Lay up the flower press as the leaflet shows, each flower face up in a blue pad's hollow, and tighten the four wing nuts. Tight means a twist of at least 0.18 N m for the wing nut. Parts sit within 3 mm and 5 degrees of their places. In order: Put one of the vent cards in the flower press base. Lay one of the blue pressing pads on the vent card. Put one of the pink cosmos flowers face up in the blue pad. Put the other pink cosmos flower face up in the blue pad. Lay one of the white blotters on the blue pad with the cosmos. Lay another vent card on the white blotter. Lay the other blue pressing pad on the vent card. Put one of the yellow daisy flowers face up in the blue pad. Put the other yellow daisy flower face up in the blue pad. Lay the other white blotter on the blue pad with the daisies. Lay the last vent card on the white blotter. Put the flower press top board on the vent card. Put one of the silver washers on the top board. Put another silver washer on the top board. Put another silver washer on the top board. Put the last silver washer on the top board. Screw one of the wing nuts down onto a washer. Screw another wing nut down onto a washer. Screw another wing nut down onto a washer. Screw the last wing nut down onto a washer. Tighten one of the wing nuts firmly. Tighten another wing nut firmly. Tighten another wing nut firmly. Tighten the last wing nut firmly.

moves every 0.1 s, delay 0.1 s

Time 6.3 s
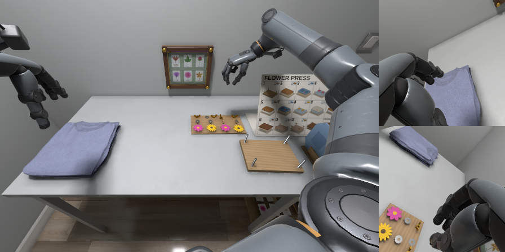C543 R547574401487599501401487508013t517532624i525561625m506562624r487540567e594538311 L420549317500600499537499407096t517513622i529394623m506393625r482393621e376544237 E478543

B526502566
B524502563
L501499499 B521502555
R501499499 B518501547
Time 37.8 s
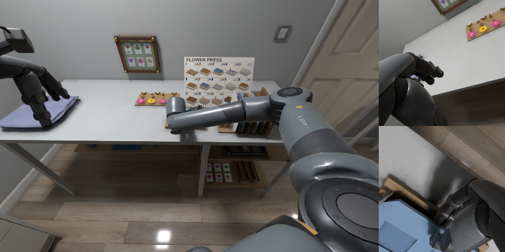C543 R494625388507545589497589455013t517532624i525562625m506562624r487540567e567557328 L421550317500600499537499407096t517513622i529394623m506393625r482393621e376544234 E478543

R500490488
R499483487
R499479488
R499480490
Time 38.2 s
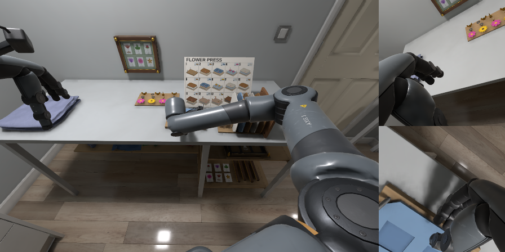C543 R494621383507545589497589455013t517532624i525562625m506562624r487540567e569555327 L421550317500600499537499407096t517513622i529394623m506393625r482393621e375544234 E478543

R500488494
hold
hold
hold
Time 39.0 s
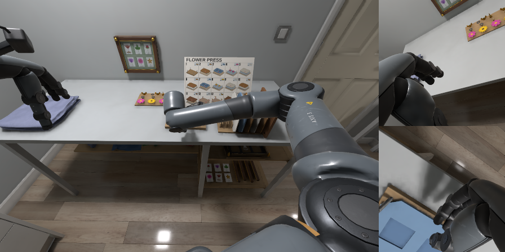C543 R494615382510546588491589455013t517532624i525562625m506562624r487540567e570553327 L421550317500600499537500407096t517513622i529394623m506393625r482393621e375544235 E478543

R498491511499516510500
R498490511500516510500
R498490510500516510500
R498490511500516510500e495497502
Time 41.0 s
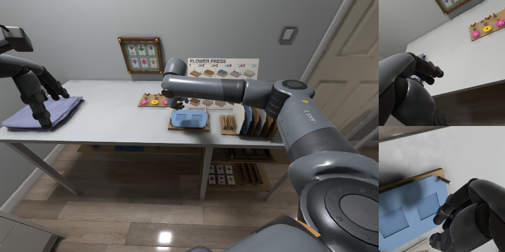C542 R492600397546563562425565489013t517532624i525562625m506562624r487540567e565553328 L420549318499600500537500407096t517513622i529394623m506393625r482393621e375544236 E478543

L495503504 B553502544
B556502544
B554502542
L501499498 B547502537
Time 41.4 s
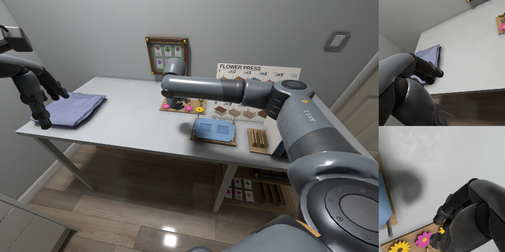C543 R492601397547564562425565489013t517532624i525562625m506562624r487540567e567553325 L420550317500600499537499407096t517513622i529394623m506393625r482393621e377544233 E478543

B536501528
B522501517
R503497497 L503498497 B509500506
L505497496
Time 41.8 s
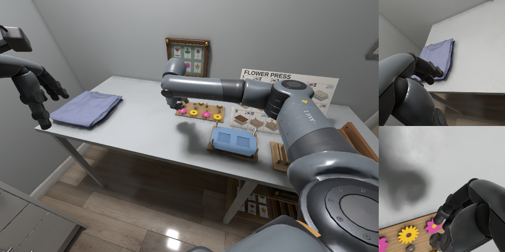C543 R493602396547564561425566489013t517532624i525562625m506562624r487540567e565552327 L420550317500600499537499407096t517513622i529394623m506393625r482393621e377544233 E478543

hold
hold
hold
hold
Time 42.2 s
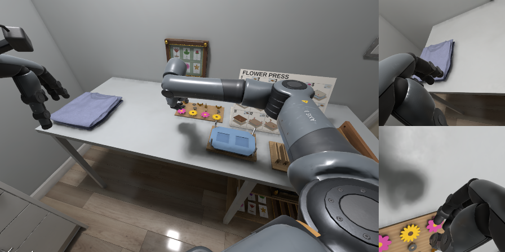C543 R493601397547563562425565489013t517532624i525562625m506562624r487540567e564553329 L421550317499600499537500407096t517513622i529394623m506393625r482393621e375544235 E478543

hold
hold
hold
Rt500494501i501507502m500496497
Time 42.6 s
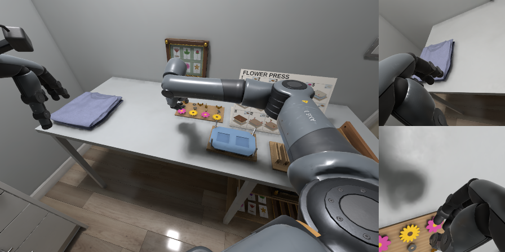C543 R493601397547563562425565489013t517532624i525562625m506562624r487540567e564553329 L421550317500600499537500407096t517513622i529394623m506393625r482393621e375544235 E478543

Rt499480502i502522503m500485484
Rt500468501i503532501m500483468
Rt500466498i503532498m500488463
Rt500473496i502523496m500496472
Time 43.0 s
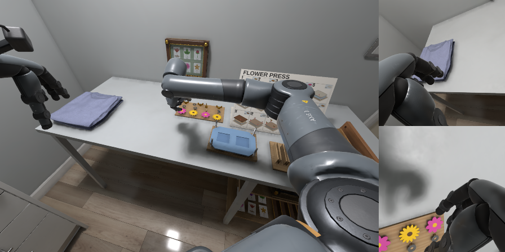C543 R493601397547563562425565489041t517509626i527588627m506545600r487540567e564553329 L421550317500600499537499407096t517513622i529394623m506393625r482393621e376544235 E478543

Rt500484497m500499485
Rt500492498m500498494
Rm500500495
Rm500501496
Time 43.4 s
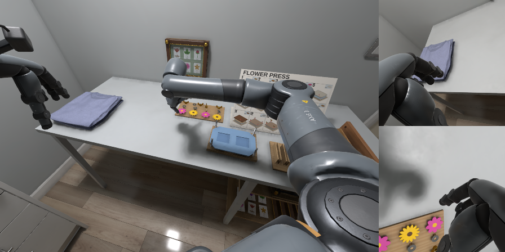C543 R493601397547563562425565489068t517488622i529602625m506543578r487540567e564553329 L421550317500600499537499407096t517513622i529394623m506393625r482393621e376544235 E478543

R500500500t500508501i500499500
R500501503499503502500t500514502i499493500
R500502506498506505500t500517501i499490500
R500504509498509508500i499491499
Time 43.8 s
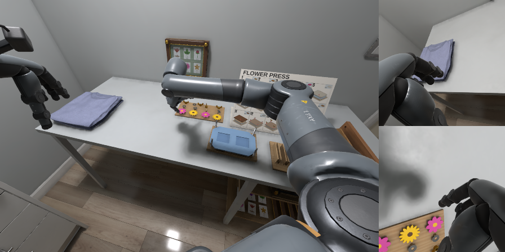C543 R493602398547565559423564491056t517497623i528596626m506544575r487540567e564553329 L421550317500600499537500407096t517513622i529394623m506393625r482393621e376544235 E478543

R500504512498512510500t500505500i499492499
R500504513497514511500t500502500i500496500
R500505513496514511500i500497500
R500506513497514511500
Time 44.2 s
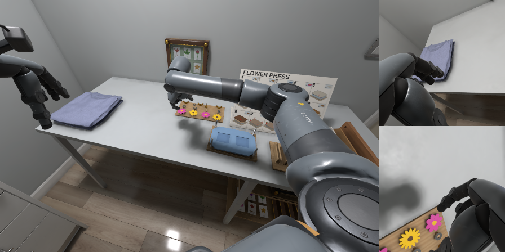C543 R492604402547575547414551504044t517506624i527587625m506544575r487540567e562555329 L421550317500600499537500407096t517513622i529394623m506393625r482393621e375544235 E478543

R500506514497514511500
R500505514497514511500
R500505514497513511500
R501506515497513511500
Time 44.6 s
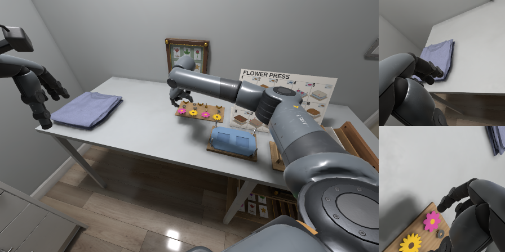C543 R492607408542584533409537520043t517506624i527586625m506544575r487540567e560558330 L421550317500600499537500407096t517513622i529394623m506393625r482393621e376544235 E478543

R501506515497514510500
R501507515497514511500
R501507515497514511500
R501506514497514511500
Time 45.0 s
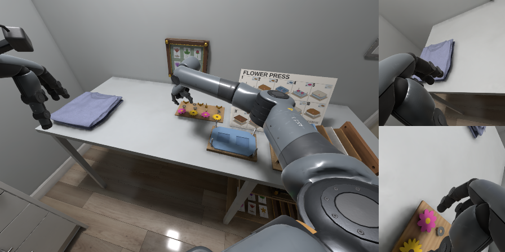C543 R492610414533592520411524538043t517506624i527586625m506544575r487540567e557560330 L421550317500600499537500407096t517513622i529394623m506393625r482393621e376544235 E478543

R501505514497513511500
R501506514497513511500
R501506513497514511500
R501506513497514510500
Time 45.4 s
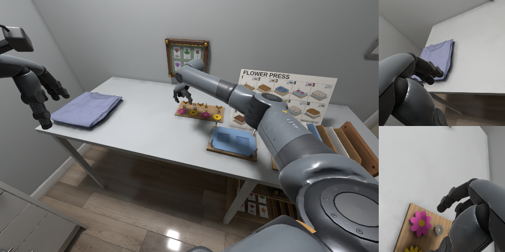C543 R492613420520597509418512555043t517506624i527586625m506544575r487540567e553562330 L421550317500600499537500407096t517513622i529394623m506393625r482393621e376544235 E478543

R501506513497514510500
R501506512497514511500
R501508511498513510500
R501514508499509507500
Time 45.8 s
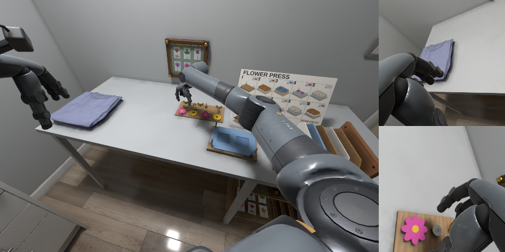C543 R492616426505600501430503572043t517506624i527586625m506544575r487540567e549564330 L421550317500600499537500407096t517513622i529394623m506393625r482393621e376544235 E478543

R501518504499505504500
R500513502
hold
hold
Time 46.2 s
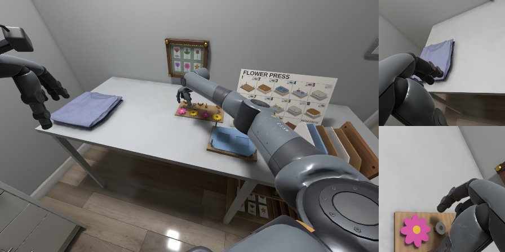C543 R492622427500600500435500576043t517506624i527586625m506544575r487540567e546567329 L421550317500600499537499407096t517513622i529394623m506393625r482393621e376544235 E478543

hold
hold
hold
R495491496
R490484492e512494501
